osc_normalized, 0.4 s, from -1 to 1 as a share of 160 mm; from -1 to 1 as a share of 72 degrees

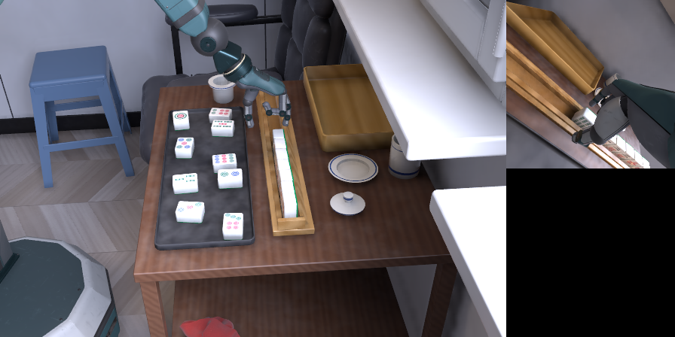R 728 132 89, 1 -4 -100, 97 23 1, 41, tips 16 8 125, 15 85 126, 6 43 73. Camera 930 -972 779, -17 79 -59, 98 19 -3

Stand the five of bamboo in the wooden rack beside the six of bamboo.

[-0.456, 0.219, -0.078, 0.087, 0.018, -0.060, 0.13, 0.000, 0.000, 0.000, 0.000, 0.000, 0.000, 0.000, 0.000, 0.000]
